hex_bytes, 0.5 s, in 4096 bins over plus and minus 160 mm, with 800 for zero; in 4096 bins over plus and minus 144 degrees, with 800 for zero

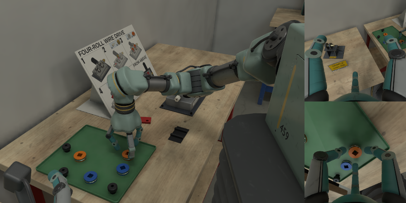R -79 583 678, 1 100 0, 98 -1 -19, 52, tips 0 -34 146, 29 17 146, -30 17 146. L -175 319 208, -67 47 58, 46 -35 82, 142, tips 0 82 147, 71 -41 147, -71 -41 147. Base. Camera 624, 0 51 86, 100 0 0

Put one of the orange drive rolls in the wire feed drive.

8097FF8A4800800800A9F8008337FF7D17EE80282C7E1802800800800800800800000800800800800800800800800800800800800
